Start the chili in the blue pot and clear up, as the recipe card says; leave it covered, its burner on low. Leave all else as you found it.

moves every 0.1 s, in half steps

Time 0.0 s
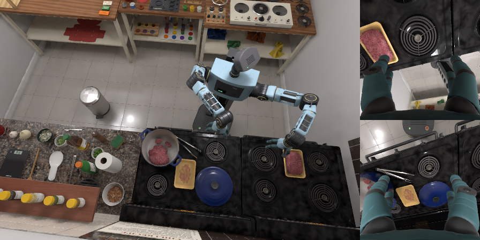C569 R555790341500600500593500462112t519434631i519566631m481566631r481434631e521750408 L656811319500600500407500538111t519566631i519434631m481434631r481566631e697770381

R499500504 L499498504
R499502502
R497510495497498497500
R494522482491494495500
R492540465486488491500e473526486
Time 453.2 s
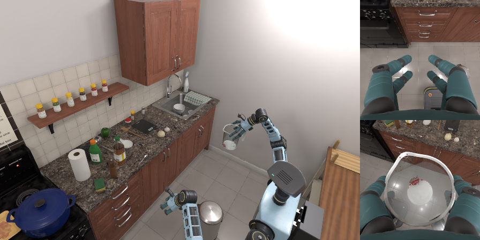C535 R605716539438576518525498597112t519433628i519567629m481560633r481438632e688733533 L499765427453582533557500582030t519523631i519477631m481477631r481523631e544744338

Ri501470505m501441496r502561497 B522501511
Ri501470505m501441496r502561497 B527501512
Ri501470505m501441496r502561497 B532501514
Ri501470505m501441496r502561497 B536501516
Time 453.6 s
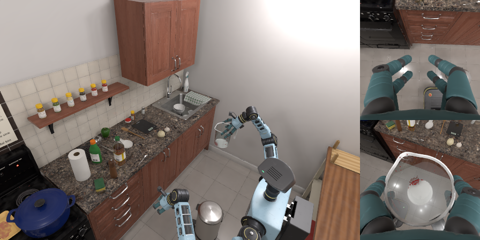C535 R592716543437576516522498597112t519433628i519567629m481560633r481438632e674733540 L490765427452582531555500584030t519523631i519477631m481477631r481523631e537744341

Ri501470505m501441496r502561497 B539502518
Ri501470505m501441496r502561497 B543502520
Ri501470505m501441496r502561497 B547502521
Ri501470505m501441496r502561497 B550501523
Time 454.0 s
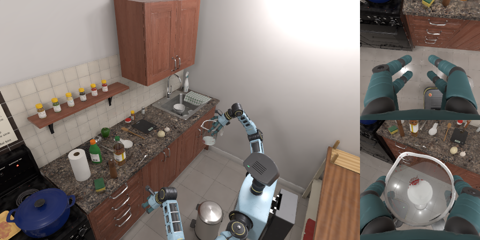C535 R567716550436576512516498599112t519433628i519567629m481560633r481438632e652733550 L472765427450582528549500587030t519523631i519477631m481477631r481523631e526744343

Ri501470505m501441496r502561497 B553502524
Ri501470505m501441496r502561497 B556502526
Ri501470505m501441496r502561497 B559503526
Ri501470505m501441496r502561497 B560502527
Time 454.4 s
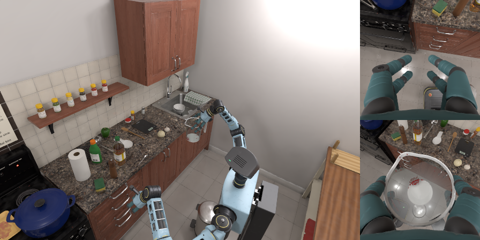C535 R537716556436576507509498600112t519433628i519567629m481560633r481438632e623733562 L452765427448582524543500590030t519523631i519477631m481477631r481523631e512744347

Ri501470505m501441496r502561497 B562503528
Ri501470505m501441496r502561497 B563503529
Ri501470505m501441496r502561497 B564503529
Ri501470505m501441496r502561497 B565502529
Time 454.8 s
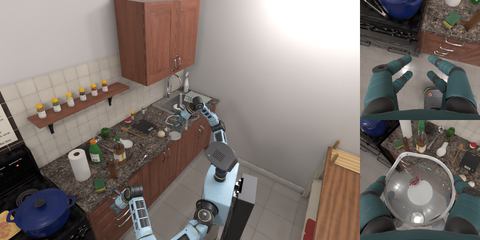C535 R503716559435576502501498600112t519433628i519567629m481560633r481438632e588733573 L428765424446582520535500594030t519523631i519477631m481477631r481523631e496744349

Ri501470505m501441496r502561497 B565503530
Ri501470505m501441496r502561497 B565503530
Ri501470505m501441496r502561497 B565503529
Ri501470505m501441496r502561497 B564503529
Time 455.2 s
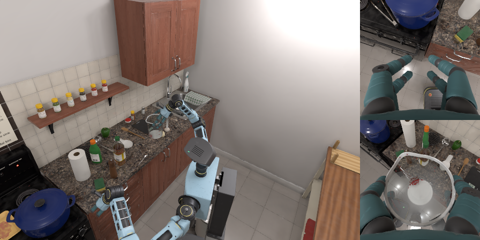C535 R467716560435576496492498600112t519433628i519567629m481560633r481438632e552733581 L405765419445582515527500596030t519523631i519477631m481477631r481523631e479744350

Ri501470505m501441496r502561497 B562503528
Ri501470505m501441496r502561497 B561502528
Ri501470505m501441496r502561497 B559502527
Ri501470505m501441496r502561497 B557502526
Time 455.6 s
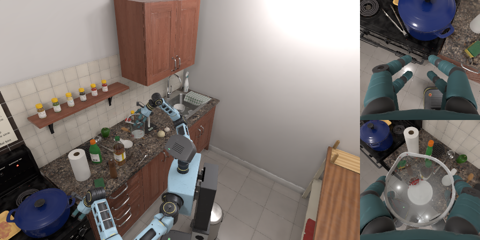C535 R435716558436576491484498599112t519433628i519567629m481560633r481438632e517733586 L384765412444582511519500598030t519523631i519477631m481477631r481523631e462744349

Ri501470505m501441496r502561497 B554502524
Ri501470505m501441496r502561497 B551502523
Ri501470505m501441496r502561497 B548502522
Ri501470505m501441496r502561497 B545502520
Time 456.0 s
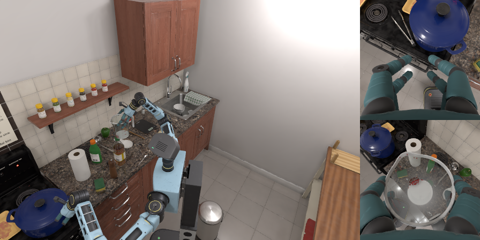C535 R408716554437576487478498597112t519433628i519567629m481560633r481438632e487733587 L367765406443582507513500599030t519523631i519477631m481477631r481523631e449744348

Ri501470505m501441496r502561497 B541501518
Ri501470505m501441496r502561497 B537501517
Ri501470505m501441496r502561497 B532501515
Ri501470505m501441496r502561497 B528501513
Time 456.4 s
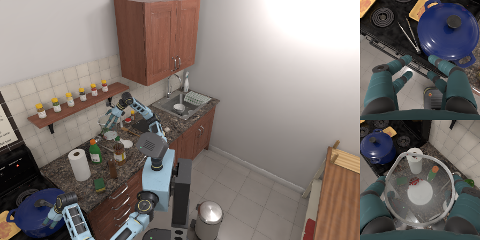C535 R389716551437576484473498596112t519433628i519567629m481560633r481438632e465733587 L354765400443582505508500600030t519523631i519477631m481477631r481523631e439744346

Ri501470505m501441496r502561497 B524501511
Ri501470505m501441496r502561497 B520501509
Ri501470505m501441496r502561497 B514500506
Ri501470505m501441496r502561497 B509500504
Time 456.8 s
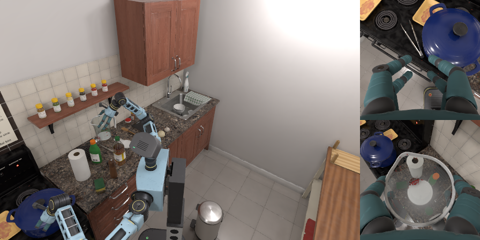C535 R379716549438576483471498596112t519433628i519567629m481560633r481438632e454733587 L348765397443582503506500600030t519523631i519477631m481477631r481523631e433744345

Ri501470505m501441496r502561497 B505500502
Ri501470505m501441496r502561497
Ri501470505m501441496r502561497
Ri501470505m501441496r502561497
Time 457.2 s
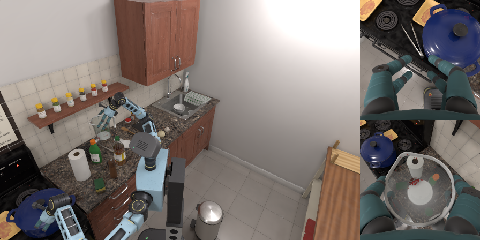C535 R379716549438576482471498596112t519433628i519567629m481560633r481438632e452733587 L348765397443582503505500600030t519523631i519477631m481477631r481523631e433744345

Ri501470505m501441496r502561497
Ri501470505m501441496r502561497
Ri501470505m501441496r502561497
Ri501470505m501441496r502561497
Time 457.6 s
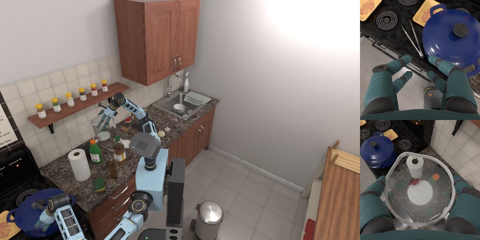C535 R378716549438576482471498596112t519433628i519567629m481560633r481438632e452733587 L348765397443582503506500600030t519523631i519477631m481477631r481523631e432744345

Ri501470505m501441496r502561497
Ri501470505m501441496r502561497
Ri501470505m501441496r502561497
Ri501470505m501441496r502561497
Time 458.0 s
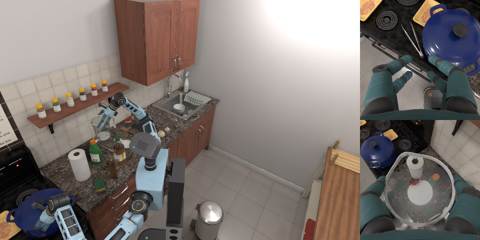C535 R379716549438576482471498596112t519433628i519567629m481560633r481438632e452733587 L348765397443582503506500600030t519523631i519477631m481477631r481523631e432744345

Ri501470505m501441496r502561497
Ri501470505m501441496r502561497
Ri501470505m501441496r502561497
Ri501470505m501441496r502561497
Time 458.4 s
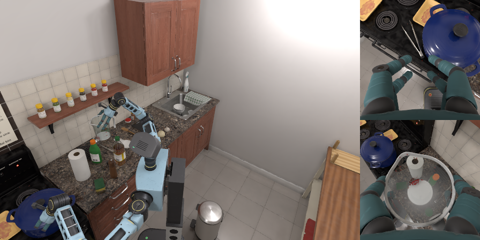C535 R379716549438576482471498596112t519433628i519567629m481560633r481438632e452733587 L348765397443582503506500600030t519523631i519477631m481477631r481523631e432744345

Ri501470505m501441496r502561497
Ri501470505m501441496r502561497
Ri501470505m501441496r502561497
Ri501470505m501441496r502561497
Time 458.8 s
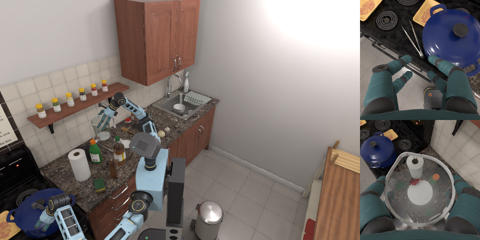C535 R379716549438576482471498596112t519433628i519567629m481560633r481438632e452733587 L348765397443582503506500600030t519523631i519477631m481477631r481523631e432744345

Ri501470505m501441496r502561497
Ri501470505m501441496r502561497
Ri501470505m501441496r502561497
Ri501470505m501441496r502561497 B502497501
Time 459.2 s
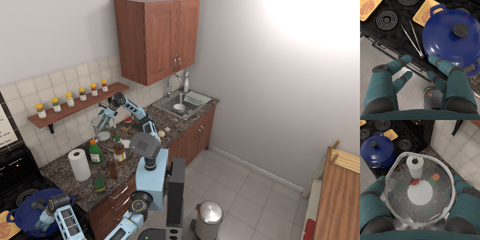C535 R379716549438576482471498596112t519433628i519567629m481560633r481438632e452733587 L348765397443582503506500600030t519523631i519477631m481477631r481523631e432744345

Ri501470505m501441496r502561497 B508487503
Ri501470505m501441496r502561497 B516474507
Ri501470505m501441496r502561497 B520467509
Ri501470505m501441496r502561497 B518470508
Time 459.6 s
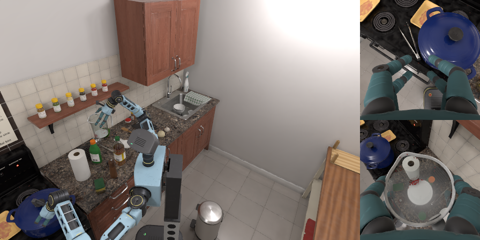C535 R371716557438576481469498595112t519433628i519567629m481560633r481438632e445734595 L344765405443582502504500600030t519523631i519477631m481477631r481523631e429744353

Ri501470505m501441496r502561497 B511482504
Ri501470505m501441496r502561497
Ri501470505m501441496r502561497
Ri501470505m501441496r502561497
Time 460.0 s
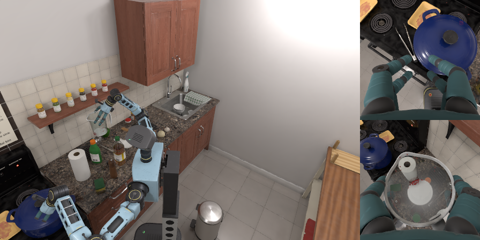C535 R370716559438576481468498595112t519433628i519567629m481560633r481438632e441733600 L343765407443582502503500600030t519523631i519477631m481477631r481523631e429744357

Ri501470505m501441496r502561497
Ri501470505m501441496r502561497
Ri501470505m501441496r502561497
Ri501470505m501441496r502561497
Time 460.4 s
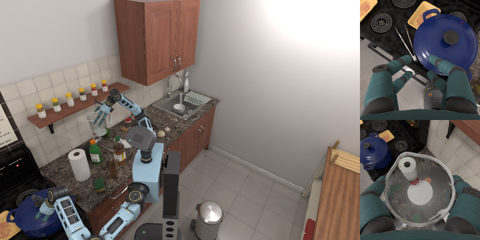C535 R368717560438576481469498595112t519433628i519567629m481560633r481438632e442733599 L342765408443582502503500600030t519523631i519477631m481477631r481523631e428744357

Ri501470505m501441496r502561497
Ri501470505m501441496r502561497
Ri501470505m501441496r502561497
Ri501470505m501441496r502561497
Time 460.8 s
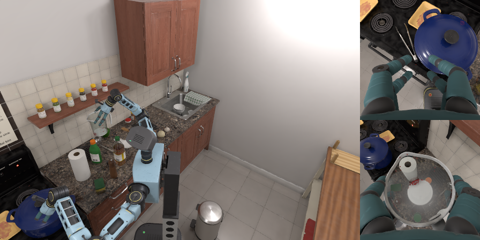C535 R370716559438576481469498595112t519433628i519567629m481560633r481438632e442733599 L343765407443582502503500600030t519523631i519477631m481477631r481523631e428744357

Ri501470505m501441496r502561497
Ri501470505m501441496r502561497
Ri501470505m501441496r502561497
Ri501470505m501441496r502561497
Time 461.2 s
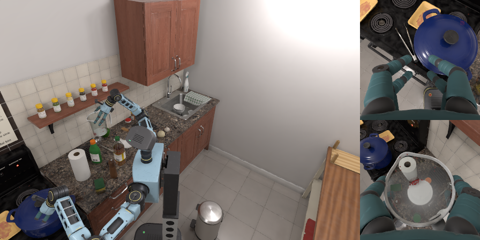C535 R369716559438576481469498595112t519433628i519567629m481560633r481438632e442733599 L342765407443582502503500600030t519523631i519477631m481477631r481523631e428744357

Ri501470505m501441496r502561497
Ri501470505m501441496r502561497
Ri501470505m501441496r502561497
Ri501470505m501441496r502561497
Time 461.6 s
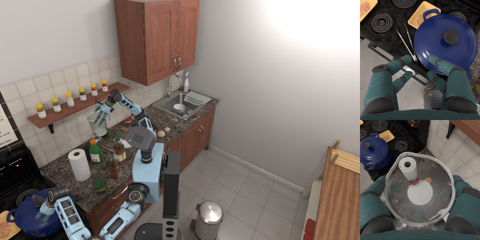C535 R369716559438576481469498595112t519433628i519567629m481560633r481438632e442733599 L342765407443582502503500600030t519523631i519477631m481477631r481523631e428744357

Ri501470505m501441496r502561497
Ri501470505m501441496r502561497
Ri501470505m501441496r502561497
Ri501470505m501441496r502561497
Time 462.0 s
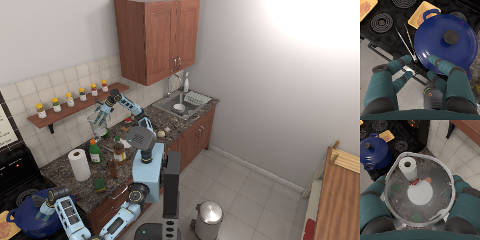C535 R369716559438576481469498595112t519433628i519567629m481560633r481438632e442733599 L342765407443582502503500600030t519523631i519477631m481477631r481523631e428744357

Ri501470505m501441496r502561497
Ri501470505m501441496r502561497
Ri501470505m501441496r502561497
Ri501470505m501441496r502561497
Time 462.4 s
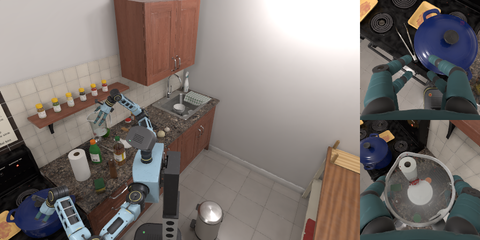C535 R369716559438576481469498595112t519433628i519567629m481560633r481438632e442733599 L342765407443582502503500600030t519523631i519477631m481477631r481523631e428744357

Ri501470505m501441496r502561497
Ri501470505m501441496r502561497
Ri501470505m501441496r502561497
Ri501470505m501441496r502561497
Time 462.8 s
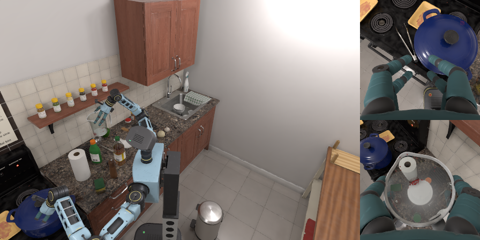C535 R369716559438576481469498595112t519433628i519567629m481560633r481438632e442733599 L342765407443582502503500600030t519523631i519477631m481477631r481523631e428744357

Ri501470505m501441496r502561497
Ri501470505m501441496r502561497
Ri501470505m501441496r502561497
Ri501470505m501441496r502561497
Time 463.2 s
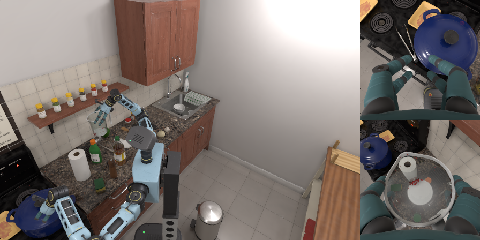C535 R369716559438576481469498595112t519433628i519567629m481560633r481438632e442733599 L342765407443582502503500600030t519523631i519477631m481477631r481523631e428744357

R504500503i501470505m501441496r502561497
R504512519500502500500i501470505m501441496r502561497
R506530540i501470505m501441496r502561497
R509554567500504500500i501470505m501441496r502561497
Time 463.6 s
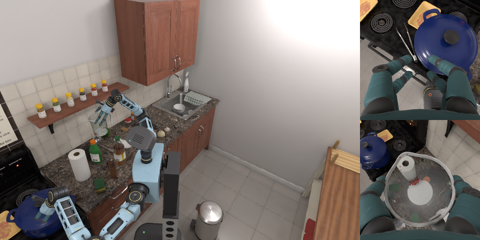C535 R369719563438576481469498595112t519433628i519567629m481560633r481438632e444735600 L342765407443582502503500600030t519523631i519477631m481477631r481523631e428744357

R510574585500506500500i501470505m501441496r502561497
R510588596i501470505m501441496r502561497
R507594597i501470505m501441496r502561497
R502594592i501470505m501441496r502561497
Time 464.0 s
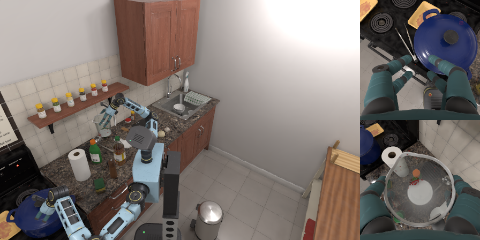C535 R370734579437576483471498596112t519433628i519567629m481560633r481438632e459742604 L342765407443582502503500600030t519523631i519477631m481477631r481523631e428744357

R495594587i501470505m501441496r502561497
R476590579i501470505m501441496r502561497
R456586569i501470505m501441496r502561497
R431580558i501470505m501441496r502561497
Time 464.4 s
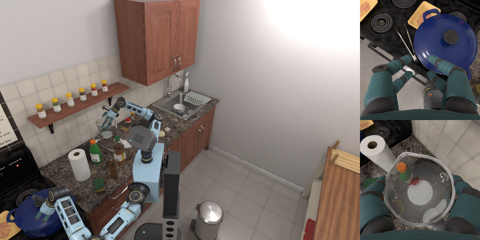C535 R367748592437576482471498596112t519433628i519567629m481560633r481438632e468744604 L343765407443582502503500600030t519523631i519477631m481477631r481523631e428744357

R413576548i501470505m501441496r502561497
R400574539502502500500i501470505m501441496r502561497
R396572532i501470505m501441496r502561497
R396570518502504502500i501470505m501441496r502561497
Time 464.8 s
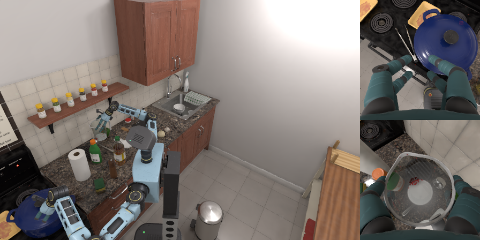C535 R348764601438576483472498596112t519433628i519567629m481560633r481438632e457745604 L342765407443582502503500600030t519523631i519477631m481477631r481523631e428744357

R398568500502506502500i501470505m501441496r502561497
R399566476502508502500i501470505m501441496r502561497e412508479 Le500500502
R396564457502510500500i501470505m501441496r502561497
R397562443500512500500i501470505m501441496r502561497
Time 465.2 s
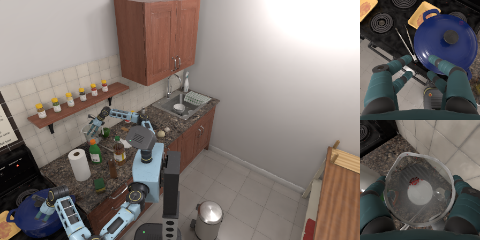C535 R330776598437577486476498597112t519433628i519567629m481560633r481438632e443747601 L342765407443582502503500600030t519523631i519477631m481477631r481523631e428744357

R400562437500512502500i501470505m501441496r502561497
R414570442500510502500i501470505m501441496r502561497
R434576452502508502500i501470505m501441496r502561497
R461574468i501470505m501441496r502561497
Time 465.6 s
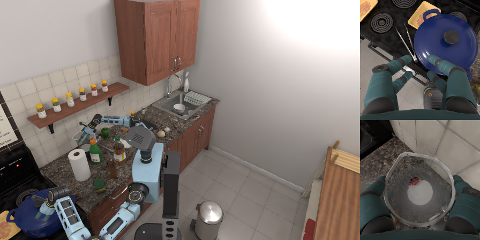C535 R316789589436576490481498598112t519433628i519567629m481560633r481438632e429750595 L342765407443582502503500600030t519523631i519477631m481477631r481523631e428744357

R483564482i501470505m501441496r502561497
R498542491i501470505m501441496r502561497
R501526496t499513504i501479505m501458502r501544503
R503510496t500504501i500494502m500488503r500512503
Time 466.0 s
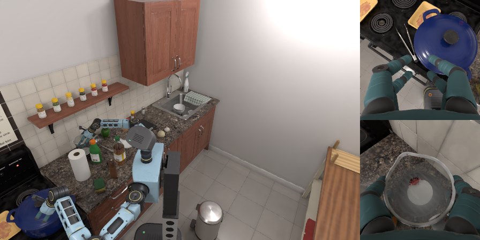C535 R315796588436576490482498598112t519433628i519567629m481560632r481438632e427753593 L343765407443582502503500600030t519523631i519477631m481477631r481523631e428744357

Rt500499500i500501500m500501500r500499500
Rt500497500i500503500m500503500r500497499
Rt500494500i500504500m500504499r500495499
Rt499486493i500512493m500516490r500483490
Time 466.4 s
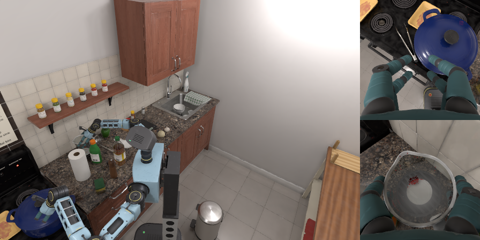C535 R315797588436576490482498598112t519427627i519573627m481566631r481433630e427753593 L342765407443582502503500600030t519523631i519477631m481477631r481523631e428744357

Rm500518488
Rt499494495m500513491r500491494
Rt500501500i500500499m500503498
Rt500504502i500498502r500501501
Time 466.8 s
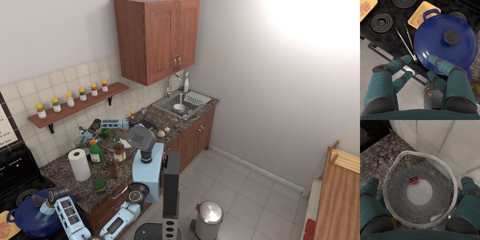C535 R315797588436576490482497598112t518419622i519581622m481580622r481421623e427753593 L342765407443582502503500600030t519523631i519477631m481477631r481523631e428744357

Ri500497502
hold
hold
hold
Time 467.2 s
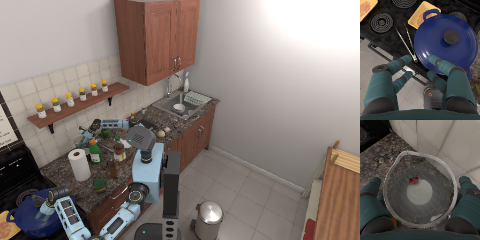C535 R315797588436576490482497598112t518422623i519578624m481578623r481422624e427753593 L342765407443582502503500600030t519523631i519477631m481477631r481523631e428744357

hold
hold
hold
hold
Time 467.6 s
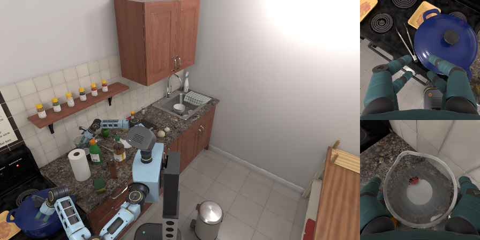C535 R315797588436576490482497598112t518422623i519578624m481578623r481422624e427753593 L342765407443582502503500600030t519523631i519477631m481477631r481523631e428744357

hold
hold
R503498496
hold
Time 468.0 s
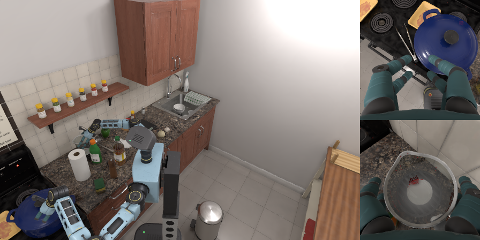C535 R315797588436576490482497598112t518422623i519578624m481578623r481422624e427753593 L342765407443582502503500600030t519523631i519477631m481477631r481523631e428744357

hold
hold
hold
hold
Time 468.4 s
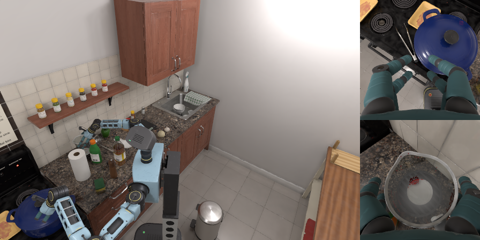C535 R315797588436576490482497598112t518422623i519578624m481578623r481422624e427753593 L342765407443582502503500600030t519523631i519477631m481477631r481523631e428744357

hold
hold
hold
hold
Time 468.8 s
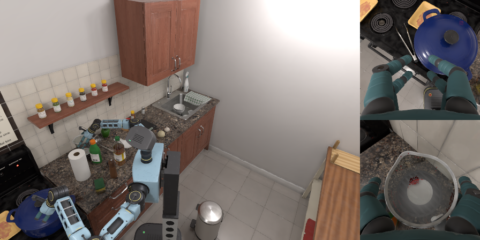C535 R315797588436576490482497598112t518422623i519578624m481578623r481422624e427753593 L342765407443582502503500600030t519523631i519477631m481477631r481523631e428744357

hold
hold
hold
hold
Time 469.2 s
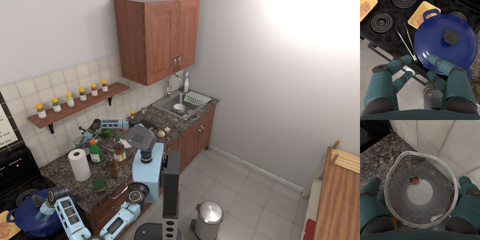C535 R315797588436576490482497598112t518422623i519578624m481578623r481422624e427753593 L342765407443582502503500600030t519523631i519477631m481477631r481523631e428744357

hold
hold
hold
hold
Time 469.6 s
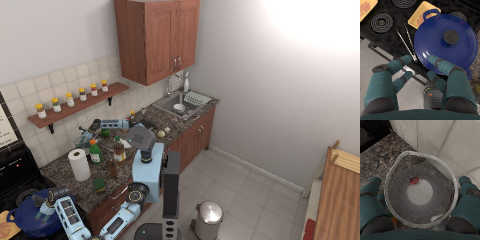C535 R315797588436576490482497598112t518422623i519578624m481578623r481422624e427753593 L342765407443582502503500600030t519523631i519477631m481477631r481523631e428744357

hold
hold
hold
hold
